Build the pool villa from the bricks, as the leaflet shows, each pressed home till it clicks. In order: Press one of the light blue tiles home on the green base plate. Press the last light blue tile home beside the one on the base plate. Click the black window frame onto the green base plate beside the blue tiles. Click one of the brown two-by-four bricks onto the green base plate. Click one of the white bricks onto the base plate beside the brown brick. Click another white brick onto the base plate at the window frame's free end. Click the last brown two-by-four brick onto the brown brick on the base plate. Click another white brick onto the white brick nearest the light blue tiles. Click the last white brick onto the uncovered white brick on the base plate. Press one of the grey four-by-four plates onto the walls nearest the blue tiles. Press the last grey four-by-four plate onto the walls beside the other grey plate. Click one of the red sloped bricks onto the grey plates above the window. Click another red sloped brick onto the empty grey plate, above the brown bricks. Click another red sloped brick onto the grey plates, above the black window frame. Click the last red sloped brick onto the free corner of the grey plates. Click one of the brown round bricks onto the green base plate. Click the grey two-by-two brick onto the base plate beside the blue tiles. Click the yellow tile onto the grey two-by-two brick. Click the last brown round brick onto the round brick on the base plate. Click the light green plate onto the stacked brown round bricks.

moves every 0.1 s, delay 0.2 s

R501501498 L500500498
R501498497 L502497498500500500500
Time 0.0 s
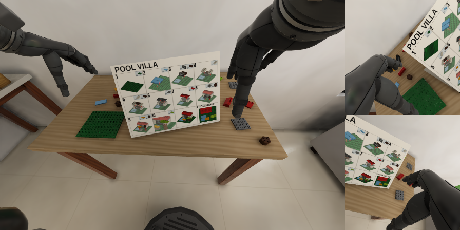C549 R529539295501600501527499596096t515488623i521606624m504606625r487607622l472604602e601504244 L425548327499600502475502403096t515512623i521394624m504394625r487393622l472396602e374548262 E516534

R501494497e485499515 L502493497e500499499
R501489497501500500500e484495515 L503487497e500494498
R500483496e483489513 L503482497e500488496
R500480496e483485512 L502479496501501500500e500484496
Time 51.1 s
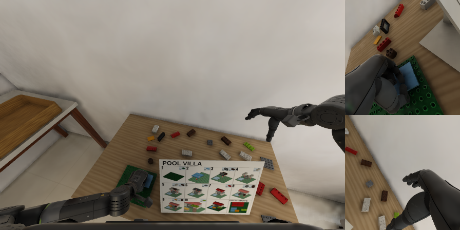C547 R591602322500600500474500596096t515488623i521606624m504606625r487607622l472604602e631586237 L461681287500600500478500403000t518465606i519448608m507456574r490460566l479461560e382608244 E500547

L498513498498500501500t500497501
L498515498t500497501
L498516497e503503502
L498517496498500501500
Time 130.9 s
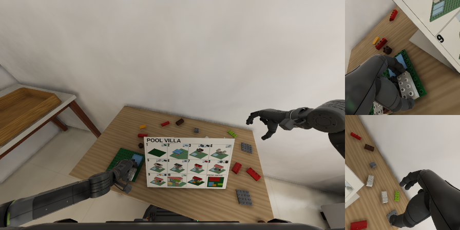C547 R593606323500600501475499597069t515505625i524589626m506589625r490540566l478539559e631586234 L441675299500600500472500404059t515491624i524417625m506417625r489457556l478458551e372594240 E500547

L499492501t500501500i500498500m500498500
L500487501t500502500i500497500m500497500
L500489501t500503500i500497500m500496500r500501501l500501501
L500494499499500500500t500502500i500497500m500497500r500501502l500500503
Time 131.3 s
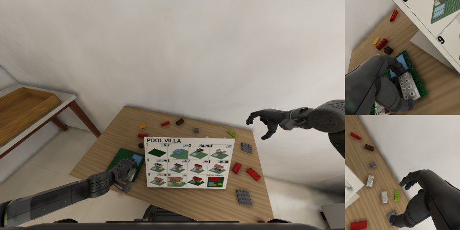C547 R593606323500600501475499597069t515505625i524589626m506589625r490540566l478539559e631586234 L441673299500600500472500404063t514493624i524415625m507415625r489457556l478458551e371593240 E500547

L497495492496500501500r500502506l501502505
L495493484493501502500t501500500r500501504l501501503
L494492480491501502500l501502504
L494494480491500502500r501502503
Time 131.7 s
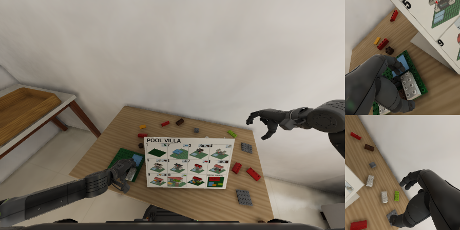C547 R593606323500600501475499597069t515505625i524589626m506589625r490540566l478539559e631586234 L440670296499600497472496404068t514495624i524412625m507412625r490459560l478460555e370591240 E500547

L496501487l501501503
L498508495r500501503
L499511500499500500500l500500502
L500510501
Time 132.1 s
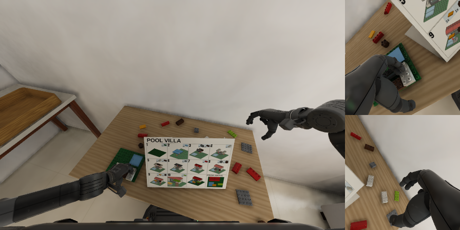C547 R593606323500600501475499597069t515505625i524589626m506589625r490540566l478539559e631586234 L438669289496599487472487405068t515495624i524412625m507412625r491461563l479461558e368586240 E500547

L500509500499500500500r500499501
L499512499498500501500r500499501
L499514499497500501500i500497500m500497501r500499501
L498514498
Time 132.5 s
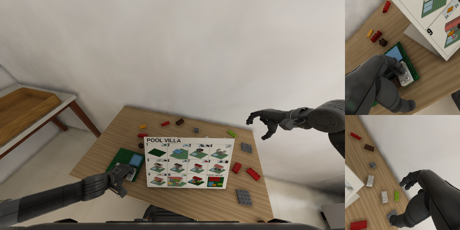C547 R593606323500600501475499597069t515505625i524589626m506589625r490540566l478539559e631586235 L439672289497599488472487405066t515495624i523414625m506414624r490460565l478461560e369588240 E500547

L498515497i501493500m501494502
Lm501493502
L497515497i501491501m501492503
L497514497i502490500m501491503
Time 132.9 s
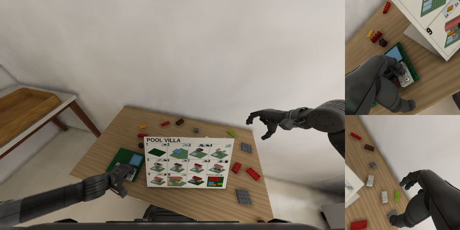C547 R593606323500600501474499597069t515505625i524589626m506589625r490540566l478539559e631586235 L439673290497599489472489405063t515495624i523417625m505416624r490460566l478461560e369589240 E500547

L498508498i502488500m502490503
L498501498496500501500i502487500m502489503
L498491499500500500500m502489503
L498482499504500499500i501492499
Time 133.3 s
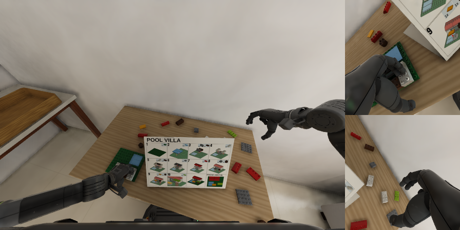C547 R593606323500600501475499597069t515505625i524589626m506589625r490540566l478539559e631586235 L438672290497599489472489405066t515495624i524414626m506413625r490460566l478461560e369588240 E500547

L499474499507500498500i500500499m500501500
L500474499508500497500i499506500m499506498
L500483500505500498500i499507500m499506498
L500494501502500499500m499504499
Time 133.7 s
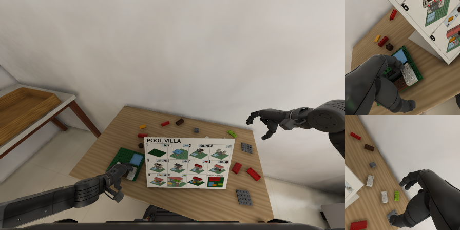C547 R593606323500600501475499597069t515505625i524589626m506589625r490540566l478539559e631586234 L438665289499600497472497404075t515495624i525405625m508406627r490460566l478461560e367583237 E500547

hold
hold
L500490502t500503500i500498501m500497500
L499479506t500505500i500495501m500494500
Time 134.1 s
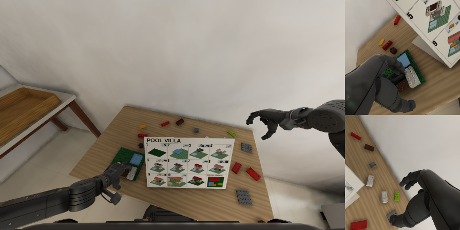C547 R593606323500600501475499597069t515505625i524589626m506589625r490540566l478539559e631586234 L438662289500600500472500404069t515495624i524411625m506411626r490460566l478461560e366580236 E500547

L499468517i500495500
L499462527
L499459533500499500500
L498459535t500501500
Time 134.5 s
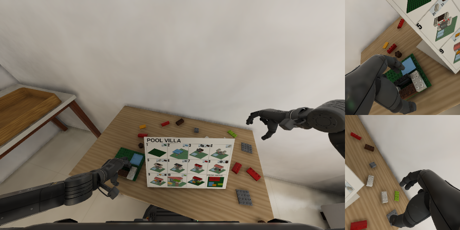C547 R593606323500600501475499597069t515505625i524589626m506589625r490540566l478539559e631586235 L438652294500600500472500404078t515500624i524406626m507406626r490460566l478461560e364576238 E500547

L498460535
L499459536
L499461535500499500500e503502519
L499461535
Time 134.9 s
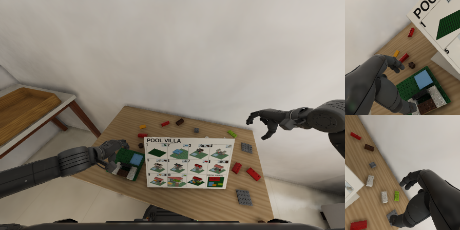C547 R593606323500600501475499597069t515505624i524589626m506589625r490540566l478539559e631586234 L438635308500600500473500404080t515501624i524406625m507405626r490460566l478461560e364572242 E500547

L499460535
L498460534
L498464531500499500500
L499470526
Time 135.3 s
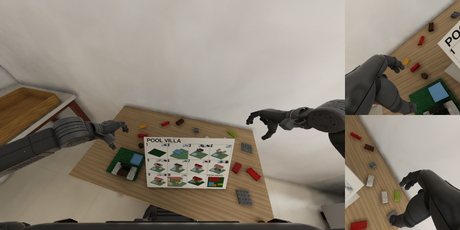C547 R593606323500600501475499597069t515505625i524589626m506589625r490540566l478539559e631586234 L437618322500600500473500404080t515501624i524406625m507405626r490460566l478461560e366574251 E500547

L500478519
L499484514
L499491507
L499496503
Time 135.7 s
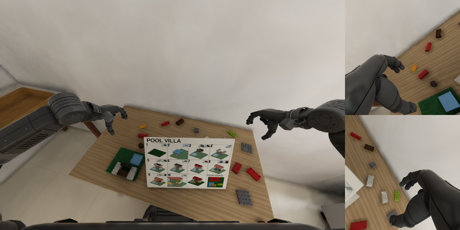C547 R593606323500600501475499597069t515505625i524589626m506589625r490540566l478539559e631586234 L437607332500600500474500403080t515501624i524406625m507405626r490460566l478461560e369576260 E500547

hold
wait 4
L500501499
hold
hold
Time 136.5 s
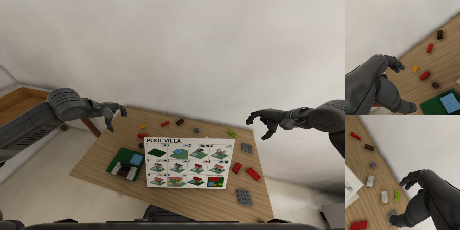C547 R593606323500600501475499597069t515505625i524589626m506589625r490540566l478539559e631586234 L437605333500600500474500403080t515501624i524406625m507405626r490460566l478461560e370576262 E500547

hold
B500500497
B501501490
B502503478
B503505466
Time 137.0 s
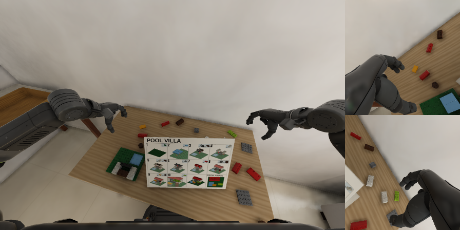C547 R593606323500600501475499597069t515505625i524589626m506589625r490540566l478539559e631586234 L437606333500600500474500403080t515501624i524406625m507405626r490460566l478461560e370577262 E500547

B503506455
B504507446
B505508438
B506508431
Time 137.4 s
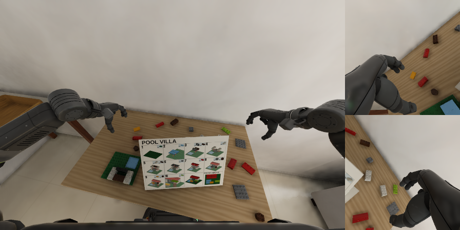C547 R593606323500600501475499597069t515505625i524589626m506589625r490540566l478539559e631586234 L437606333500600500474500403080t515501624i524406625m507405626r490460566l478461560e370576262 E500547

B507509425
B507510423
B507510421
B507510421
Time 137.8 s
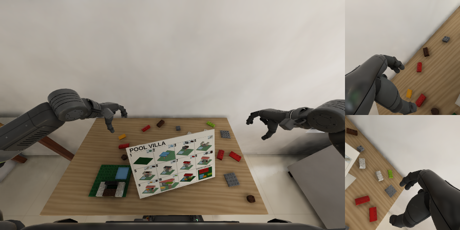C547 R593606323500600501475499597069t515505625i524589626m506589625r490540566l478539559e631586234 L437606333500600500474500403080t515501624i524406625m507405626r490460566l478461560e370577262 E500547

L500499500 B507510421
B506509427
B506508432
B505508438
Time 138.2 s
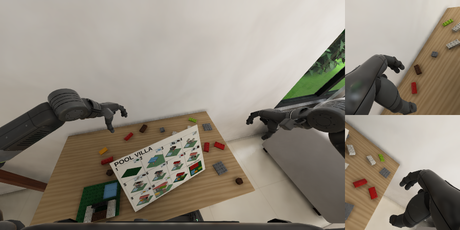C547 R593606323500600501475499597069t515505625i524589626m506589625r490540566l478539559e631586234 L437606333500600500474500403080t515501624i524406625m507405626r490460566l478461560e370577262 E500547

B504507446
B503505456
B503504467
B502503479
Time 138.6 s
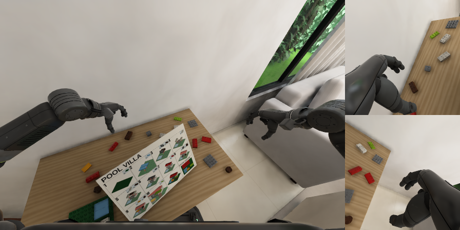C547 R593606323500600501475499597069t515505625i524589626m506589625r490540566l478539559e631586234 L437606333500600500474500403080t515501624i524406625m507405626r490460566l478461560e370577262 E500547

B501502490
hold
hold
hold
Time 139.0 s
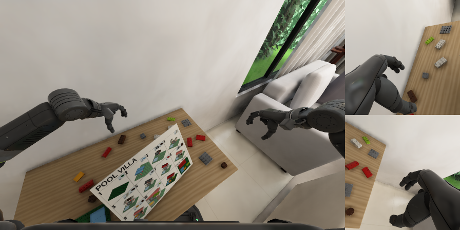C547 R593606323500600501475499597069t515505625i524589626m506589625r490540566l478539559e631586234 L437606333500600500474500403080t515501624i524406625m507405626r490460566l478461560e370577262 E500547

hold
hold
L495510504500499500500
L490522509500498500500
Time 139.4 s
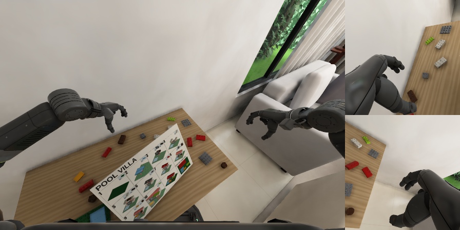C547 R593606323500600501475499597069t515505624i524589626m506589625r490540566l478539559e631586234 L437606333500600500474500403080t515501624i524406625m507405626r490460566l478461560e370577262 E500547

L485534513500498500500
L481542516500497500500
L478547517500496500500
L479547517500496500500
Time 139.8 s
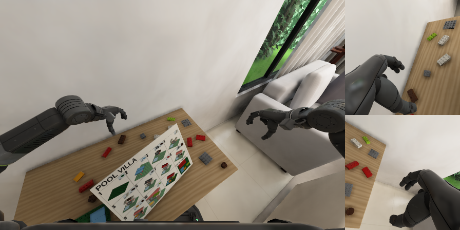C547 R593606323500600501475499597069t515505625i524589626m506589625r490540566l478539559e631586234 L432616337500600500477500403080t515501624i524406625m507405626r490460566l478461560e370578260 E500547

L479547517500497500500
L480546517501497500500
L479546518501496500500
L479546518500496500500
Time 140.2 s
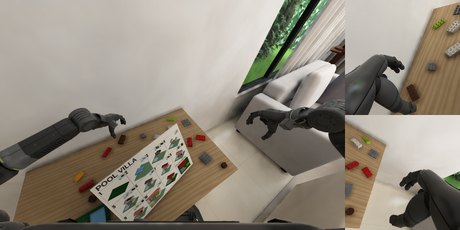C547 R593606323500600501475499597069t515505624i524589626m506589625r490540566l478539559e631586234 L423636344500600499482499402080t515501624i524406625m507405626r490460566l478461560e371584258 E500547

L480546517500496500500
L481544516
L484539513501497501500
L488531510
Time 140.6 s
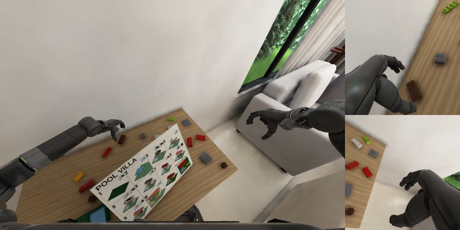C547 R593606323500600501475499597069t515505625i524589626m506589625r490540566l478539559e631586234 L415656351500600499487499401080t515501624i524406625m506405626r490460566l478461560e375591259 E500547

L493522505
L497515502500499500500
L499508501
hold
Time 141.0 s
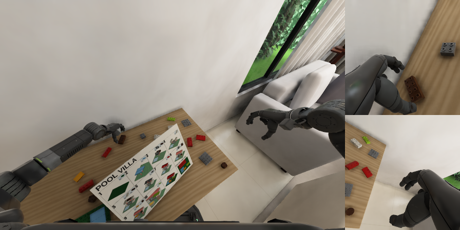C547 R593606323500600501475499597069t515505625i524589626m506589625r490540566l478539559e631586234 L411668355500600500489500401080t515501624i524406625m506405626r490460566l478461560e379597261 E500547

hold
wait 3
L500498500
hold
hold
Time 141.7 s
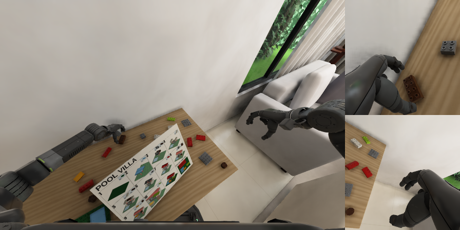C547 R593606323500600501475499597069t515505625i524589626m506589625r490540566l478539559e631586234 L411670355500600500490500401080t515501624i524406625m506405626r490460566l478461560e380598261 E500547

hold
L499510501e502501502
L498519501501500500500
L499521500
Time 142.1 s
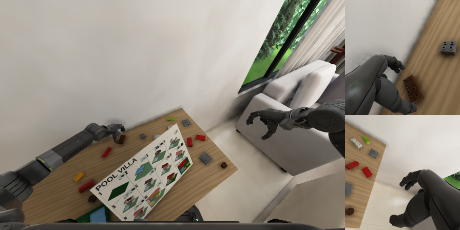C547 R593606323500600501475499597069t515505625i524589626m506589625r490540566l478539559e631586234 L411669355500600500490500401080t515501624i524406625m506405626r490460566l478461560e380598261 E500547

L499517500
L500512500
L500508500
L500504500
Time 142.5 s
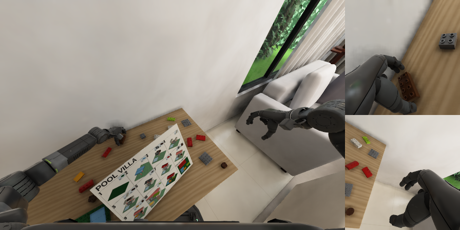C547 R593606323500600501475499597069t515505625i524589626m506589625r490540566l478539559e631586234 L410678355500600501490501401080t515501624i524406625m506405626r490460566l478461560e382601262 E500547

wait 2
Lt500497500i500504500m500502500
Lt500495500i500506500m500505500
Lt500495500i500506500
Lt500495500i500506500m500505500
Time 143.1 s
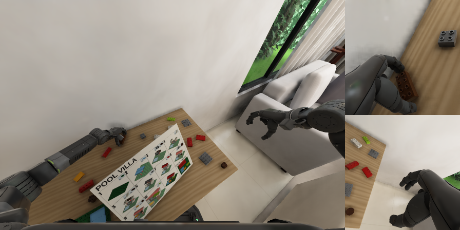C547 R593606323500600501475499597069t515505625i524589626m506589625r490540566l478539559e631586234 L410679356500600501490501401079t515500624i524406625m506406626r490460566l478461560e383602263 E500547

Lt500495500i500506500m500505500
Lt500495500i500506500m500505500
Lt500496500i500506500m500505500
Lt500501500i500501500m500505500
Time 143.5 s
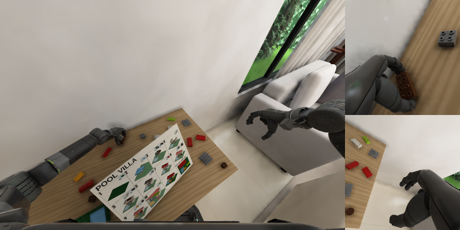C547 R593606323500600501475499597069t515505625i524589626m506589625r490540566l478539559e631586234 L410679356500600501490501401066t515494624i524415625m506412626r490460566l478461560e383602263 E500547

Lt500501500m500505500
Lm500502500
Lt500490500i499504500m500502499l501500499
Lt501482499i499508500m500505499r500500497l501500497
Lt501477498i499511499m500509498
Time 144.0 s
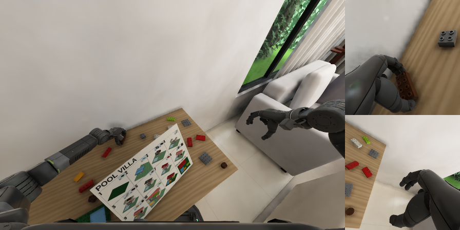C547 R593606323500600501475499597069t515505625i524589626m506589625r490540566l478539559e631586234 L410679356500600501490501401062t515495624i524417625m506418626r490460566l478461560e383602263 E500547

Lr500500497
Lt501478498i499512499m500511498r500500497l501500497
hold
Lr500500497
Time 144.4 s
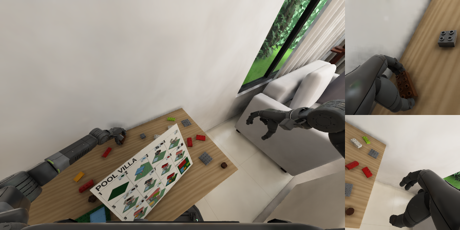C547 R593606323500600501475499597069t515505625i524589626m506589625r490540566l478539559e631586234 L410679356500600501490501401058t515491624i524418625m507418625r490460563l479461557e383602263 E500547

L500499499r500499497l500500498
L500492499
L500483500
L500472499r500499498l500499498
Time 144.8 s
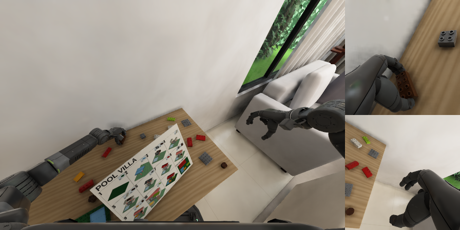C547 R593606323500600501475499597069t515505625i524589626m506589625r490540566l478539559e631586234 L410679355500600501490501401058t515491624i524418625m507418625r490460560l479461554e383602263 E500547

L503464497
L508457492500501500500
L514453488500503500500r499499499l500499499
L517451485499504500500
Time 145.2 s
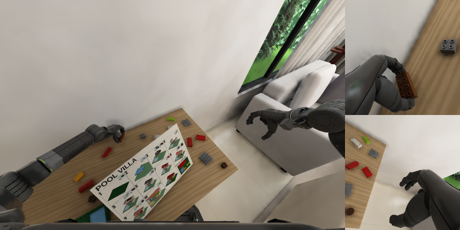C547 R593606323500600501475499597069t515505625i524589626m506589625r490540566l478539559e631586234 L411669355500600501490501401058t515491624i524418625m507418625r490459557l479460552e380598261 E500547

L520451483499504499500
L521451482500504499500
L520451481500504500500
L520451482499504500500e491479500
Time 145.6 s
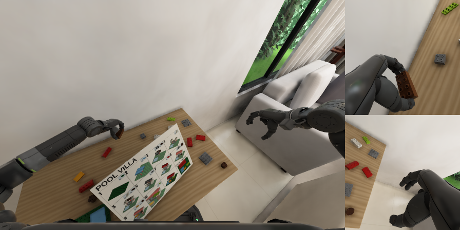C547 R593606323500600501475499597069t515505625i524589626m506589625r490540566l478539559e631586234 L418649349500600501485501401058t515491624i524418625m507418625r490458556l478459551e374590258 E500547

L520450482499504500500
L521452482499504500500
L521452482500504499500
L518456484500503499500
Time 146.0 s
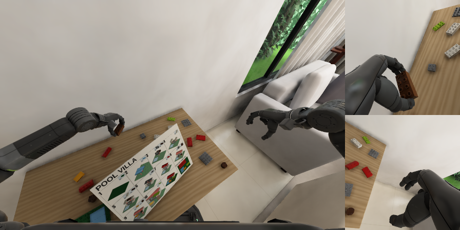C547 R593606323500600501475499597069t515505625i524589626m506589625r490540566l478539559e631586234 L426628341500600501480501402058t515491624i524418625m507418625r490458556l478459551e370581257 E500547

L515463487499503500500
L511473491
L508480494
L504490497500501500500
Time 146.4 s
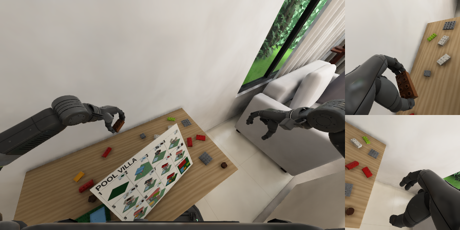C547 R593605323500600501475499597069t515505625i524589626m506589625r490540566l478539559e631586234 L434611334500600501475501403058t515491624i524418625m507418625r490458556l478459551e369577259 E500547

hold
L500499500
hold
hold
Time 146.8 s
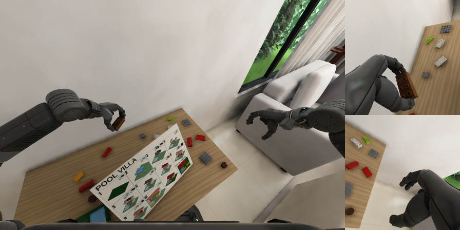C547 R593605323500600501475499597069t515505624i524589626m506589625r490540566l478539559e631586234 L436605332499600501474500404058t515491624i524418625m507418625r490458556l478459551e370576261 E500547

B500500506
B500500516
B500500528
B500499539
B500499549
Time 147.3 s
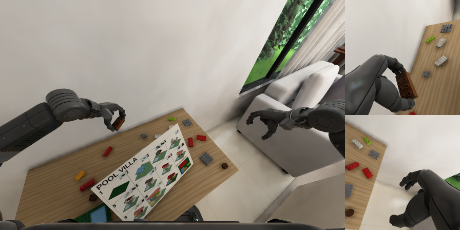C547 R593606323500600501475499597069t515505625i524589626m506589625r490540566l478539559e631586234 L436605332500600501474500404058t515491624i524418625m507418625r490458556l478459551e369576261 E500547

B500499559
B501500565
B501499572
B500499576
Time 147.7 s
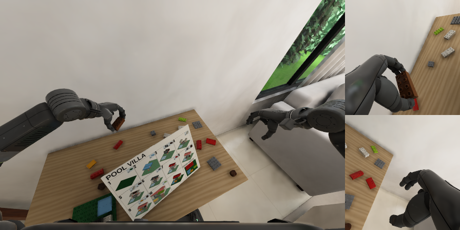C547 R593606323500600501475499597069t515505625i524589626m506589625r490540566l478539559e631586234 L436605332500600501474500404058t515491624i524418625m507418625r490458556l478459551e369576261 E500547

B500499579
B500499580
B501499579
B501499578
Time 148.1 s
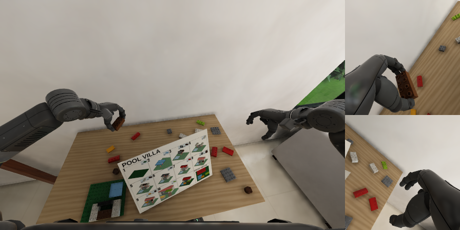C547 R593606323500600500474500597069t515505625i524589626m506589625r490540566l478539559e631586234 L436605332500600501474500404058t515491624i524418625m507418625r490458556l478459551e369576261 E500547

B500499572
B500499566
B500500558
B500500550
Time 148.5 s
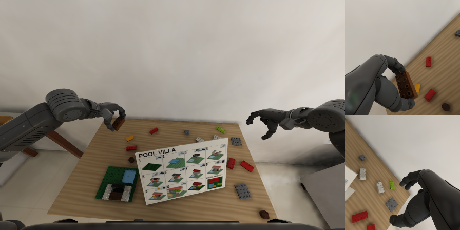C547 R593606323500600500474500597069t515505625i524589626m506589625r490540566l478539559e631586234 L436605332500600501474500404058t515491624i524418625m507418625r490458556l478459551e370576261 E500547

B500500539
B500499528
B500499517
hold
